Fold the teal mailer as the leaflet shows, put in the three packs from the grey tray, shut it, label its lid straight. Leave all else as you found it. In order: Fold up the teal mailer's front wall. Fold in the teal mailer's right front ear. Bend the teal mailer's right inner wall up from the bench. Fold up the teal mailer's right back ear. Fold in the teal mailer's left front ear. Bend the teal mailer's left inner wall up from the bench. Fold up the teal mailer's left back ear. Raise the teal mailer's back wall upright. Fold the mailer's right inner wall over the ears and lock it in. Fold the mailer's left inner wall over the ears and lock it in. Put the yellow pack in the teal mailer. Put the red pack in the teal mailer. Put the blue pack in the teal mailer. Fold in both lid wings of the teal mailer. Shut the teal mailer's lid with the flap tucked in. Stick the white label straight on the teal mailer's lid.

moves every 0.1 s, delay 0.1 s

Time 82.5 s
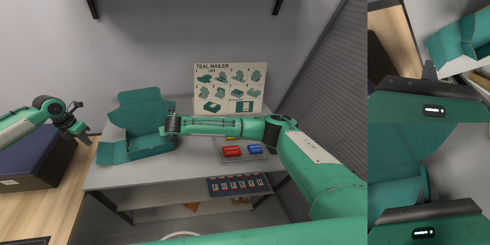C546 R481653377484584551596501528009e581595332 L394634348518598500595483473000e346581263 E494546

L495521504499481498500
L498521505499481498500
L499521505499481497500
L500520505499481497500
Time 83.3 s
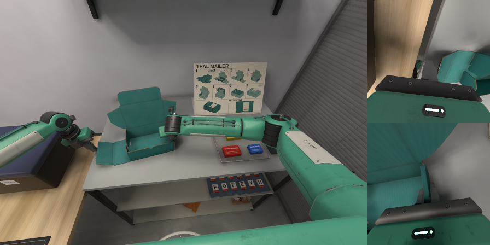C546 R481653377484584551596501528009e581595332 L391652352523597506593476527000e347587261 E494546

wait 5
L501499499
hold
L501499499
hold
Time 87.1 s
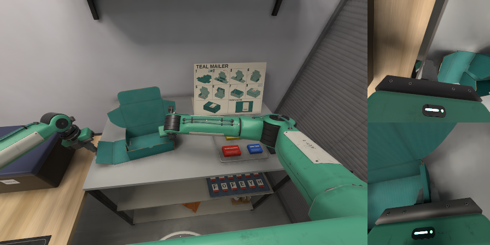C546 R480654378485586549596501528010e579595333 L391651352524597507593475528000e347588262 E494546

R501497501507500503495
R501495501507501503495
R501495501506501502495
R501497500504500502495
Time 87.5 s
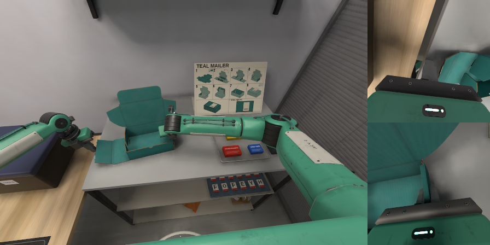C546 R481652377484584551596501528009e581595332 L391651351524597507593476528000e347587260 E494546

R501498500503500502495
hold
hold
hold
hold
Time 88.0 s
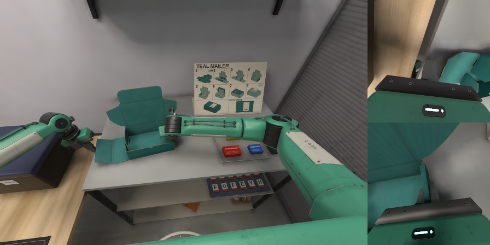C546 R481652377483583553596501528009e581595332 L391651351524597507593476528000e347587260 E494546

hold
R501505499
R501511499e498503499
R501516499
R501521499
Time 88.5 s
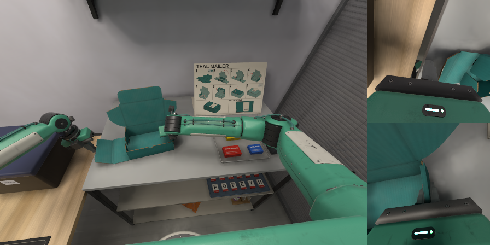C546 R481653378484584551596501528009e581595332 L391651351524597507593475528000e347587261 E494546

R501523499504500501500
R502524499
R502524498
hold
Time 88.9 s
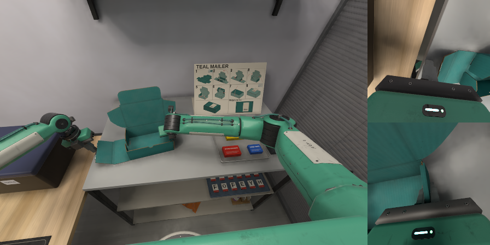C546 R480654379485586549596501528009e579595333 L391652352524597507593475528000e347588262 E494546

hold
R502525499506500502505
R501526500
R501526500
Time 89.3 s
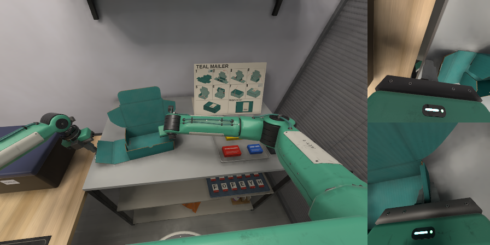C546 R480654379485586549596501528009e579595333 L391652352524597507593476528000e347588262 E494546

R501526500
R501526500
hold
hold
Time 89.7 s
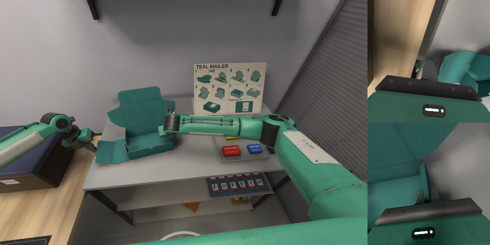C546 R480654379485586549596501528009e579595334 L391652352524597507593476528000e347588262 E494546

hold
hold
R501526500506500503509
hold
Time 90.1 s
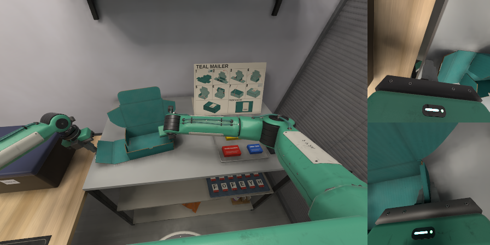C546 R480654379485586549596501528009e579595334 L391652352524597507593476528000e347588262 E494546

R501527500
R501527500506500502500
hold
hold
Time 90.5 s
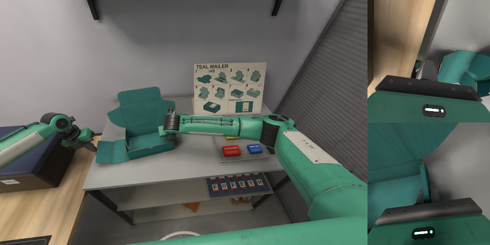C546 R480655379485586549596501528010e579595334 L391651352524597507593475528000e347588262 E494546

hold
hold
hold
hold
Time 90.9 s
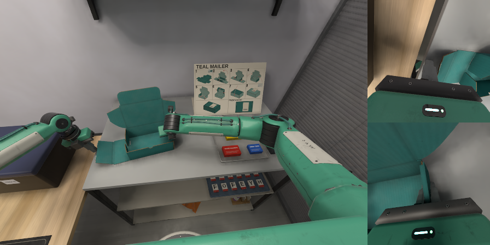C546 R480655379485586549596501528010e579595334 L391651352524597507593476528000e347588262 E494546

hold
hold
R501526500507501502490
hold
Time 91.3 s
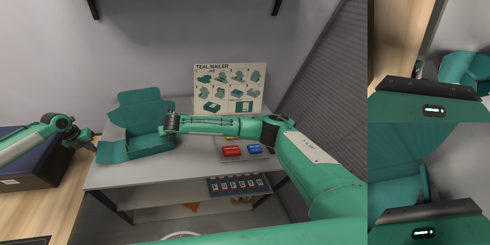C546 R480655379485586549596501528010e579595334 L391651352524597507593476528000e347588262 E494546

hold
hold
hold
R501517500
R502509499507500503509
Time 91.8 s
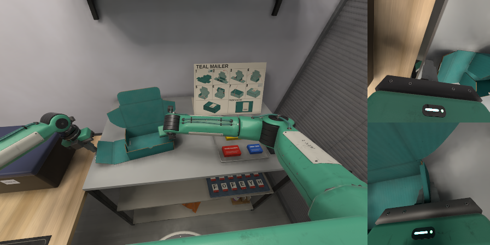C546 R480655379485586549596500528009e578595334 L391651352524597507593476528000e347588262 E494546

R502503499
R502499499
R502500498
hold
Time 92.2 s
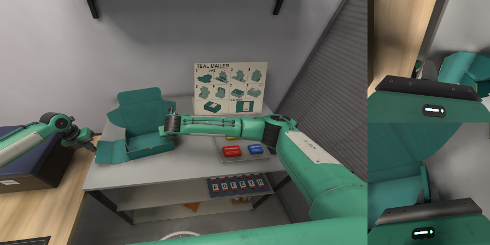C546 R481653378484584552596501528010e580595332 L391651351524597507593476528000e347587260 E494546

hold
hold
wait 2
R501506499502501500504e498501500 L513502504502500495500
R501508500 L524504509504500490500
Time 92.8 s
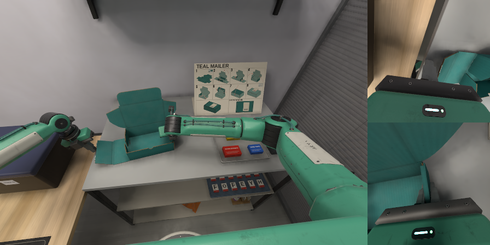C546 R481653377484584553596501528009e581595332 L391651351524597507593476528000e347587260 E494546

R501509500502500500500 L529505510503500489500
R499507500503500501500 L532504509503501490500
L535508508e509511513
L535512507500501497500
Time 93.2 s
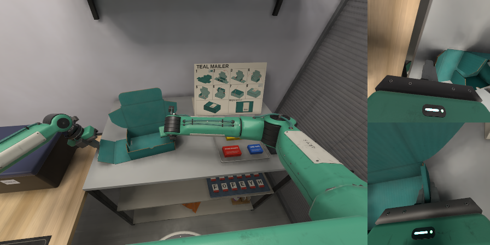C546 R482654379487584553596498527009e580595333 L399650356537592512588461527000e348590262 E494546

L528513505498501499500
L521513502499500499500
R495507499 L517507502504498500500
L512483503511495499510
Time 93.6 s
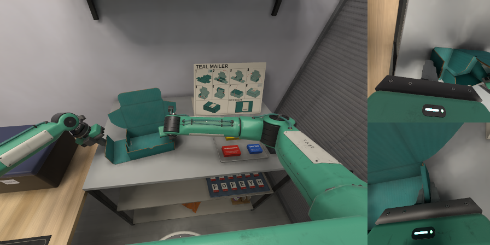C546 R481653379486584552596499528009e579594333 L408651358541590513587457526000e350592266 E494546

L514476502514494497507
L516478503515493496510
L515483504514493496500
L513489503511495496507
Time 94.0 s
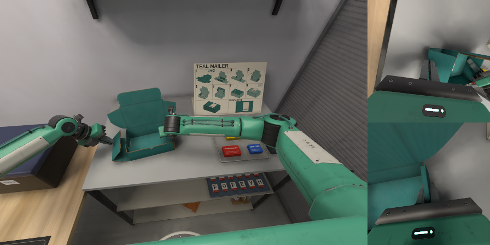C546 R481653378486584552596499528009e580594333 L413643359541585532583450525009e347590259 E494546

L512493503509496495500
L513494503509495495512
L517494504511493496500
L521493505513492496504
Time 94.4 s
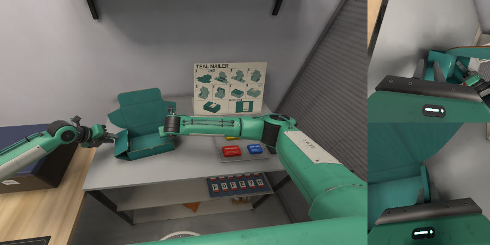C546 R481653378486584552596499528009e580594333 L417640360543577548578442523028e346591255 E494546

L523491505511493500500
L524491506507494505512
L522492506503495511500
L519494506500497515506e516512529
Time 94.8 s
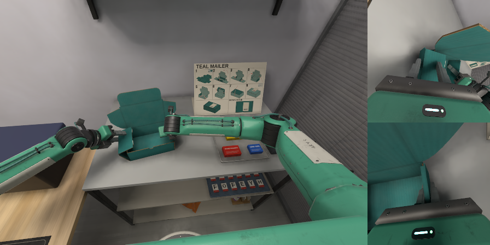C546 R481653378486584552596499528009e580594333 L426636363537569563576439522044e348596255 E494546

L514498504499498515500e514507528
L510502503499499513506e513507523
L508505502498499511500
L507506502498500511494
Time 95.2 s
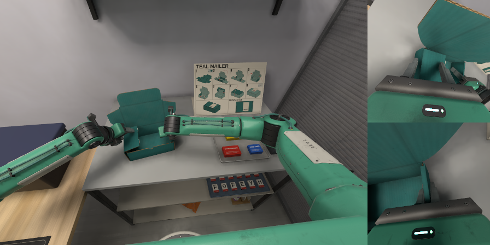C546 R481654378486584552596499528009e579594333 L432636364520575564586456525057e354600266 E494546

L505510501497500513500
L501515500496500515482
L497517499495500516500
L495517498495500517478
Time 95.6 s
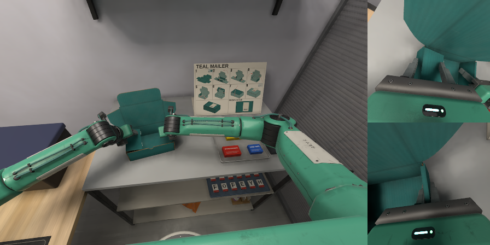C546 R481654378486584552596499528009e579594333 L434640365505580560592473527056e359603273 E494546

L498519498495500516500
L498519499495500514494
L497516499497500508500
L497514499499500502484
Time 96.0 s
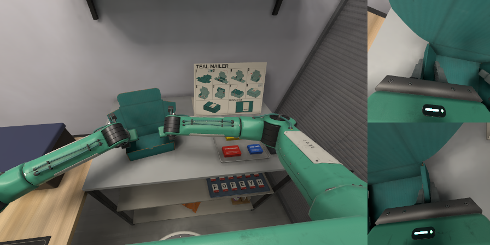C546 R481654378486584552596499528009e579594333 L431647364486583555596498529030e365605280 E494546

L495510498
L497508498499501499490
L498507498499501499492
L499507498499500499493
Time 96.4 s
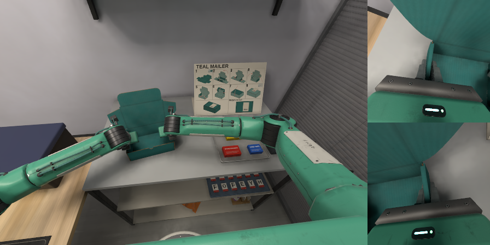C546 R481654378486584552596499528009e579595333 L430649364483582554596501529013e365606279 E494546

L500506499499500499494
L500506499499500499495
hold
L501505499
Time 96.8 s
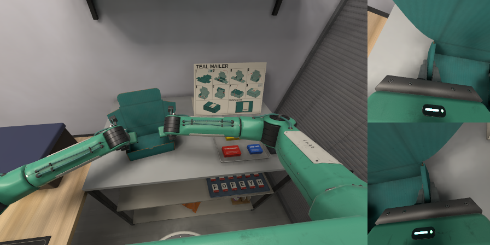C546 R481654378486584552596499528009e579595333 L429650364483582554596501529009e364606279 E494546

hold
hold
hold
hold
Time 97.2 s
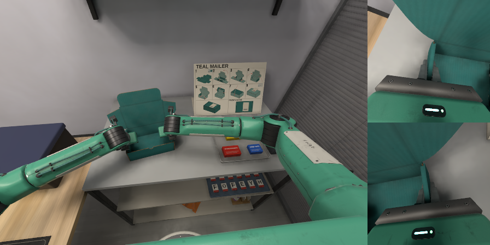C546 R481654378486584552596499528009e579595333 L429650364483582554596501529008e364606279 E494546

R499506499 L501510499e500500500
R499505500 L501516499
L501523499
R499505500 L501528499499501499504
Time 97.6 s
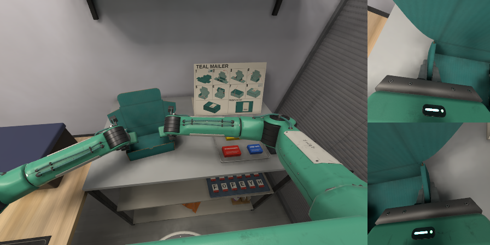C546 R481654379485584552596499528009e579595333 L429650364483582554596501529009e364605279 E494546

L501528499
L501528499
hold
L500524501504500500507
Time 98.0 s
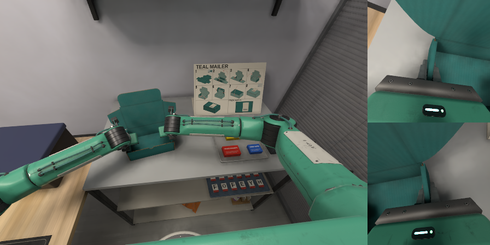C546 R481654379485584552596499528009e579595334 L429653364484585551596501529010e364606280 E494546

hold
L500524502
hold
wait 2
R499502500 L500511502
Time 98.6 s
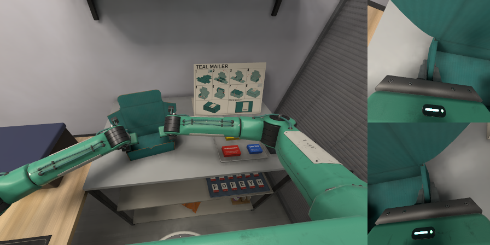C546 R481654379485584552596499528009e579595334 L429653364485585550596500529010e364606280 E494546

R499499500503500501510 L500499502505500501510
R499493500502500502508 L500491503505500501507
R500486499502500503509 L500484503506500501509
R501477499 L501476500e496490502
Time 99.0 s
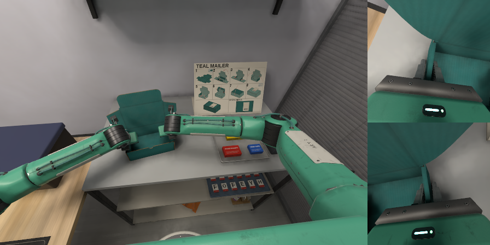C546 R481652378484584552596500528019e580594332 L430650363484584551596501529017e365605278 E494546

R501469498 L501471498
R501462498 L501473498
R504460498500499500500e505478506 L500479498500500500503
R517464499499494498500 L501480498500501500500
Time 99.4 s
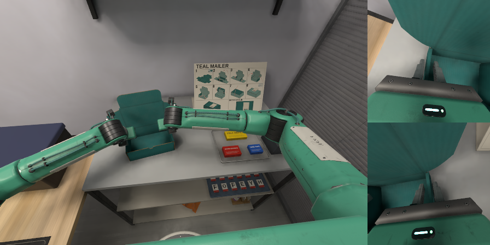C546 R481638377483583554596501528023e582590333 L430640363484583554596500529027e363602280 E494546

R531473497497487496500 L501481498500502500500
R541485496497483495500 L501481497498508501500
R546495496497482494503 L500481497495515502503
R547500496496482494500e545486484 L499481498494519502500
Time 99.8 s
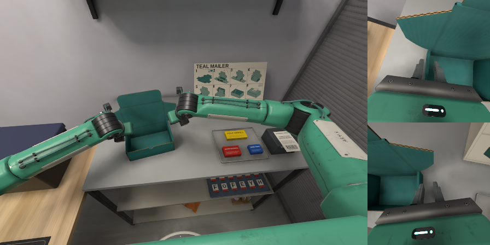C546 R494629376479586547589497546023e595580332 L429632362488584553598502520030e361598280 E494546

R546501497496482494512e541486483 L498482497495519502500
R547500497496481494500e540486481 L497481497495519503500
R547501496496482494510 L496481497494519503503
R547501496497482494500 L496482497494519502500
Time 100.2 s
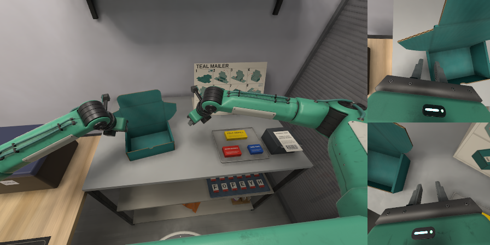C546 R514629375475591534573494569044e613574325 L428624361499588548599506492033e357590279 E494546

R546501496497482494511 L496482497494518502500
R546500496497482493500 L496482496495518502500
R546500496496482493510 L495482496495519502503
R544501496496482494500e520491483 L494482496494519503500
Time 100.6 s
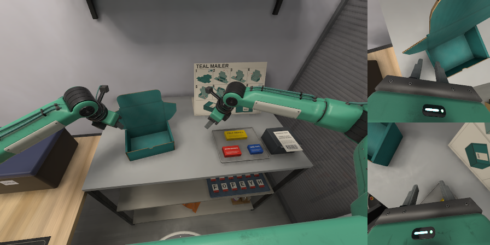C546 R534630374476594523551492586065e627570315 L427616360508592539593507464036e354584278 E494546

R544501497496481494510 L494482497494519503500
R543502497497481493500 L495482498494518502500
R542504498497482493509 L494482499494518502503
R540508499496482493500 L493483501495519503500
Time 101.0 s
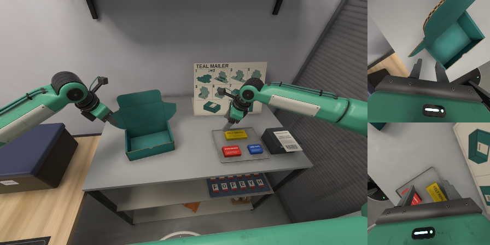C546 R552630372480597511525494597085e635567308 L424609359514595527580506440039e353579279 E494546

R538512502496482494500 L492484503495519503500e504487511
R532517504497482494500 L491488507494519502500e506489513
R528519506497483494500 L491492512494519502500
R516513504498489496500 L492497515495518503500
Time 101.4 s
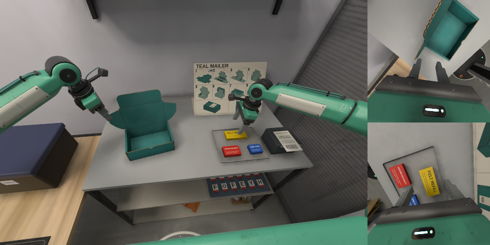C546 R568636374487599500499500600085e637567305 L420603362517597515559502419039e354574283 E494546

L492500516495518503500
L492502515494519503500
L493502514495518502500
L496501509497511501500
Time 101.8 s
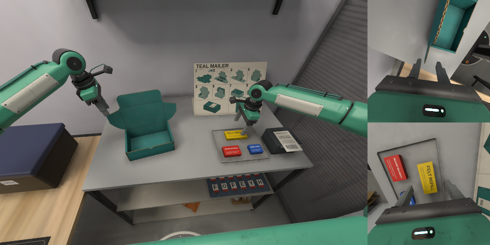C546 R570638374489599498492501600085e637568305 L417603369516599501534496406039e360573291 E494546

hold
hold
hold
hold
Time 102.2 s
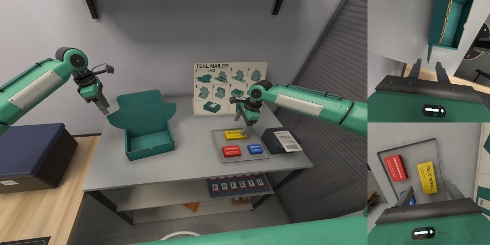C546 R570638374489599498492501600085e637568305 L417603370515599499528494404039e362573293 E494546

hold
L499500499
hold
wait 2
R497516497501498499480e496503504
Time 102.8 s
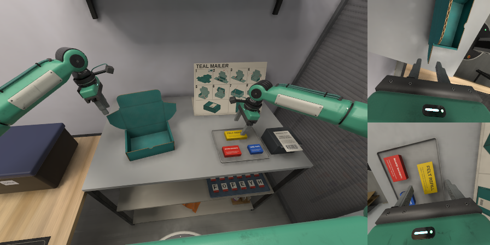C546 R570638374489599498492501600085e637568305 L416603370515599499529495404039e362573293 E494546

R495532495501497499500
R496535495
R499528498
R500518499
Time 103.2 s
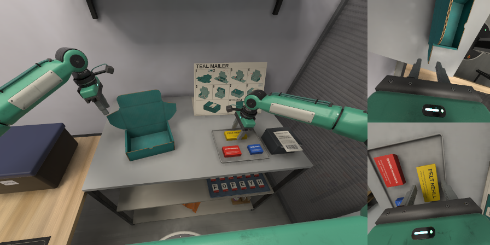C546 R569651373490599498489501599065e635571306 L416604370515599499529495404039e362573293 E494546

R500509499
hold
hold
R500499499501499500480
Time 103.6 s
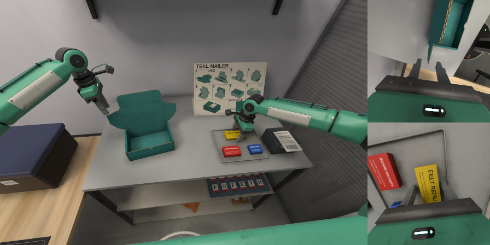C546 R569655373490599498489500599065e635574307 L416604370515599499529495404039e362573293 E494546

R500499499
R500499499500500500500
hold
R499495499
R498478499
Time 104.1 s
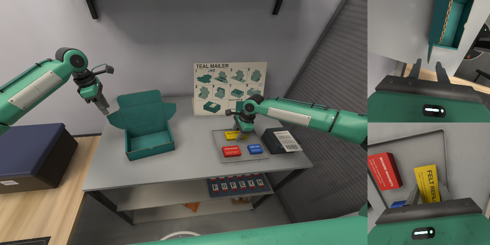C546 R569655373490599499489500599049e635574307 L416604370515599499529495404039e362573293 E494546

R496459499500501500500
R486454499500506500500e497482507
R474458498499512500500
R463466499499516500500
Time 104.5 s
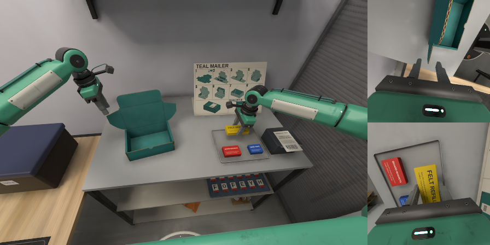C546 R566641373490599500493500600049e635569307 L416603370515599499529495404039e362573293 E494546

R455474499499517500500
R452484499500517500500
R450491498500516500500
R449496498500516501500
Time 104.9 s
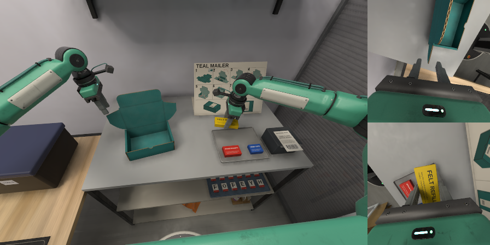C546 R549630373491600502517500599049e628565315 L416603370515599499529495404039e362573293 E494546

R449498499499516501500e464500526
R450499499499517501500
R449499499500517500500
R450500499500516500500
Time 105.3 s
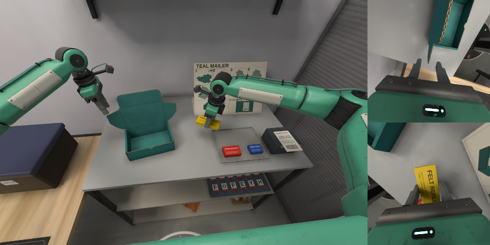C546 R527629373491600504540500591049e613566326 L416603370515599499529495404039e362573293 E494546

R449499498500516501500
R451499495500517501500e458502517
R450499492500517500500e454502516
R451499490500516500500e456502513
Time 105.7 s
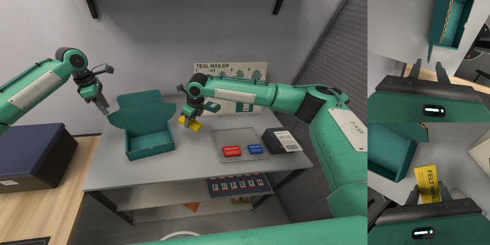C546 R505629373492600506562500579049e596568334 L416604370515599499529495404039e362573293 E494546

R451499488499516501500e455503511
R451499487499517501500e453504509
R452499488500517500500e454503506
R451499487500516500500e452503504
